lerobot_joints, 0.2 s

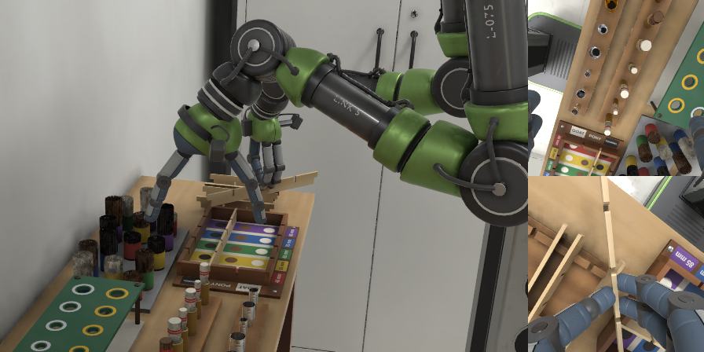R joints 18 -20 110 -23 -62 -142, 341 -342 78, -8 4 -100, -62 78 8, 0, tips 0 -8 144, 12 7 146, -12 7 146. L joints -20 -22 134 -22 -79 -147, 360 161 223, 0 0 -100, 96 26 0, 126, tips 0 75 145, 12 -74 147, -12 -74 147. Torso joints 821. Base. Camera 160 1187 675, 11 -93 -36, -99 -14 5
{"right_j1.pos": 17.8, "right_j2.pos": -20.4, "right_j3.pos": 109.8, "right_j4.pos": -22.8, "right_j5.pos": -61.7, "right_j6.pos": -141.6, "right_grip.pos": 0, "right_thumb_x.pos": 0.0, "right_thumb_y.pos": -8.2, "right_thumb_z.pos": 144.0, "right_index_x.pos": 11.5, "right_index_y.pos": 7.0, "right_index_z.pos": 146.0, "right_middle_x.pos": -11.5, "right_middle_y.pos": 6.9, "right_middle_z.pos": 146.2, "left_j1.pos": -20.3, "left_j2.pos": -21.9, "left_j3.pos": 134.4, "left_j4.pos": -22.3, "left_j5.pos": -79.2, "left_j6.pos": -146.9, "left_grip.pos": 100, "left_thumb_x.pos": 0.0, "left_thumb_y.pos": 75.2, "left_thumb_z.pos": 145.4, "left_index_x.pos": 11.5, "left_index_y.pos": -74.1, "left_index_z.pos": 146.5, "left_middle_x.pos": -11.5, "left_middle_y.pos": -74.1, "left_middle_z.pos": 146.5, "t1.pos": 820.5, "forward.pos": 0.0, "left.pos": 0.0, "turn_left.pos": 0.0}

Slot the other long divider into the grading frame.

{"right_j1.pos": 10.1, "right_j2.pos": -22.7, "right_j3.pos": 111.6, "right_j4.pos": -20.4, "right_j5.pos": -60.0, "right_j6.pos": -146.7, "right_grip.pos": 0, "right_thumb_x.pos": 0.0, "right_thumb_y.pos": 9.4, "right_thumb_z.pos": 134.2, "right_index_x.pos": 11.5, "right_index_y.pos": -7.5, "right_index_z.pos": 138.6, "right_middle_x.pos": -11.5, "right_middle_y.pos": -8.3, "right_middle_z.pos": 138.6, "left_j1.pos": -20.3, "left_j2.pos": -21.9, "left_j3.pos": 134.4, "left_j4.pos": -22.3, "left_j5.pos": -79.2, "left_j6.pos": -146.9, "left_grip.pos": 100, "left_thumb_x.pos": 0.0, "left_thumb_y.pos": 75.2, "left_thumb_z.pos": 145.4, "left_index_x.pos": 11.5, "left_index_y.pos": -74.1, "left_index_z.pos": 146.5, "left_middle_x.pos": -11.5, "left_middle_y.pos": -74.1, "left_middle_z.pos": 146.5, "t1.pos": 820.5, "forward.pos": 0.0, "left.pos": 0.0, "turn_left.pos": 0.0}
